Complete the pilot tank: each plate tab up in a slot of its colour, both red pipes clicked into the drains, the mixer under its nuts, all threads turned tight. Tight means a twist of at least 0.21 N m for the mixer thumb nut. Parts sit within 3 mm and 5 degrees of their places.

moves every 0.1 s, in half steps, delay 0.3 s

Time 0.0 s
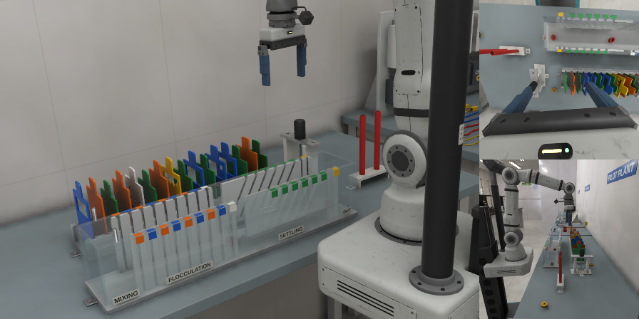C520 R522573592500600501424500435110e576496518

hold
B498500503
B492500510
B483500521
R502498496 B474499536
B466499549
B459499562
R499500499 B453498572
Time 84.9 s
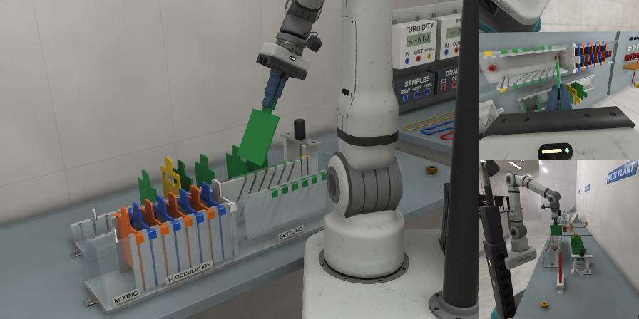C520 R514580554459588474427452452003e548496483

R501500501499500499500
R499498501
hold
R496508496
R489522491
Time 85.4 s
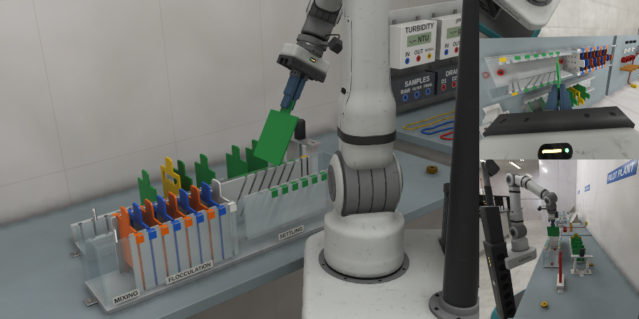C520 R520580554458587473428450452003e548496485

R484536485
R481540482501500499500
R481538485
R485532489
R488528492
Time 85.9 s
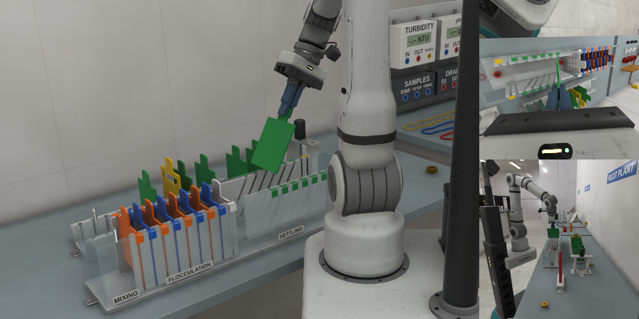C520 R517586552458587473428450452003e548496485

R488524492
R485532489
R479544486
R473558482
R467568479
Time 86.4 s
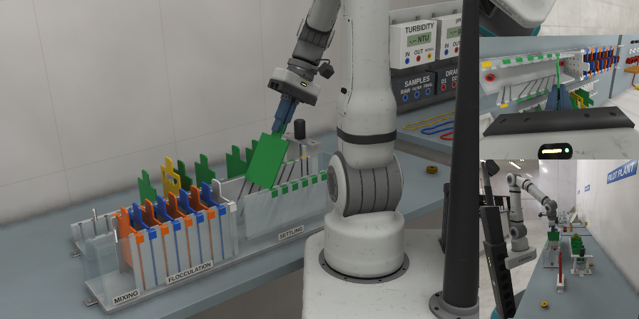C520 R513594549459587473427451452003e547496486

R466570477
R470562479
R478548485
R485534489
R492520494
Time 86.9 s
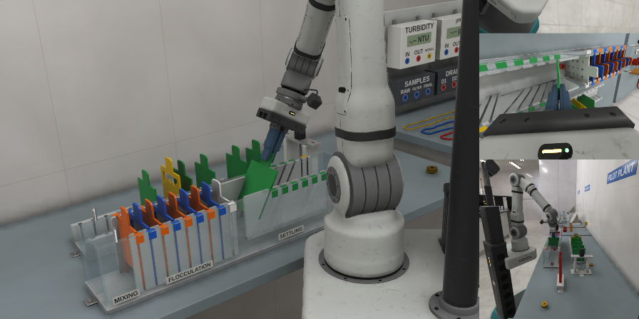C520 R505610544459587473428451452003e545496494

R497508497
hold
hold
R499502499501500499511
hold
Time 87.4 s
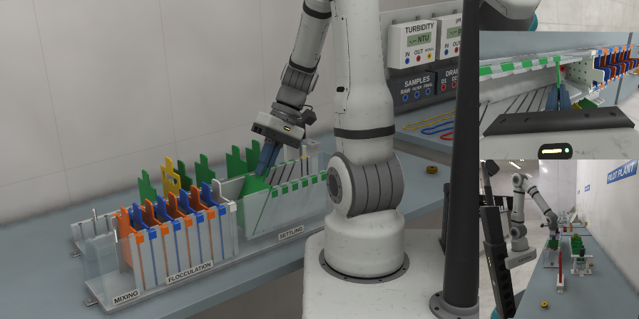C520 R503615543458587473428450452003e544497497

hold
hold
R507488505
R516466512
R515448519500500497500
R499438525503500494500
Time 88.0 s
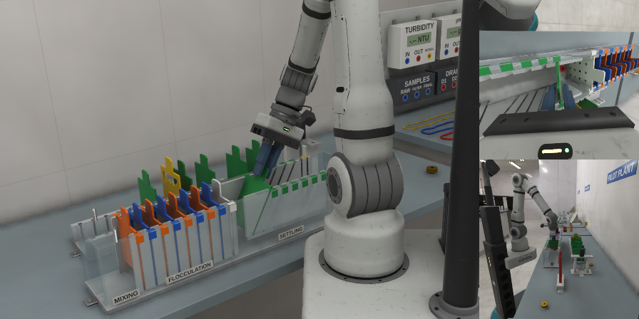C520 R503615543458587474428450452014e544497497

R465452527506500489503
R428478525509500486500
R404500522509500483500
R396506522511500482500
R394506520511500482500
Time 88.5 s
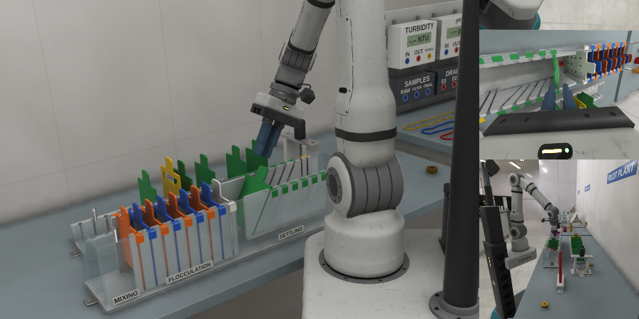C520 R501603548463590476425456451017e544496491

R394506518512500484500
R394508520512500484500
R396508522512500484500
R396506522511500485500
R396506519511500485500
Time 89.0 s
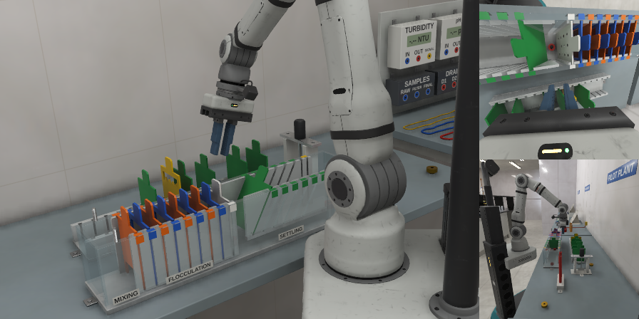C520 R475604553477596485420473447017e533499500

R396506519512500484500
R396506519511500482500
R406506518511500485500
R424504515509500489500
R451502509506500495500
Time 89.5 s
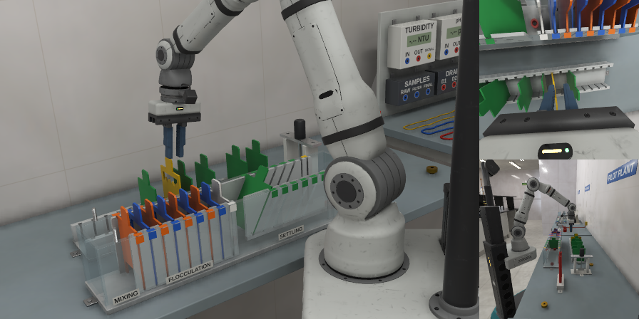C520 R449606559492600495417491445017e513506509

R477500505503500497500
hold
hold
hold
hold
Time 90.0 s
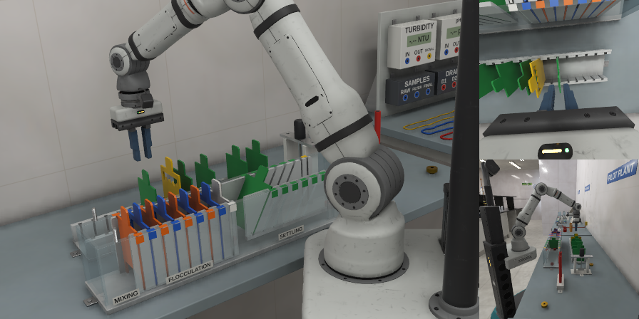C520 R435607561500600500416500445017e504511512

R503526500
R503552500
R503566500
R500558500501500501500
R501536499
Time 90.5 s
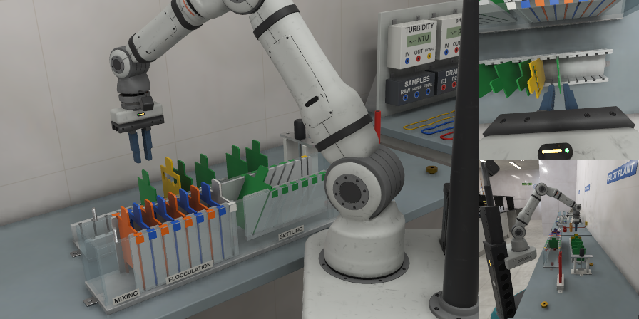C520 R435611561500600500416500445017e503512513

hold
hold
R500500500500500500483
hold
hold
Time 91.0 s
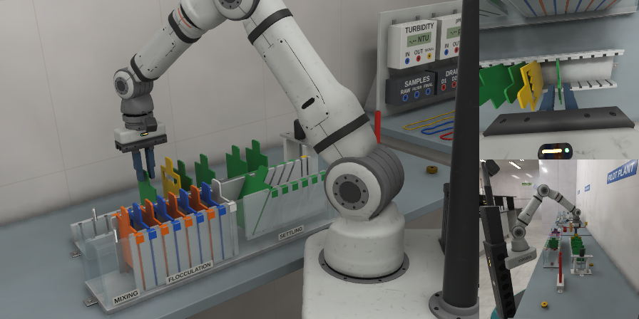C520 R435619561499600501416500445017e501514515

hold
hold
hold
hold
hold
R500468500
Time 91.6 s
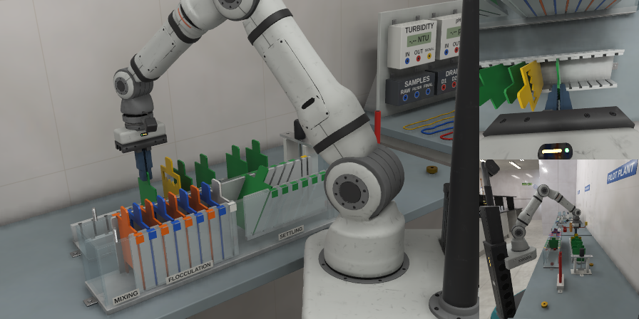C520 R435620561499600501416500445003e500514515

R500436500
R500402500
R500390500
R499380501
R503380500
R513382499499500501500
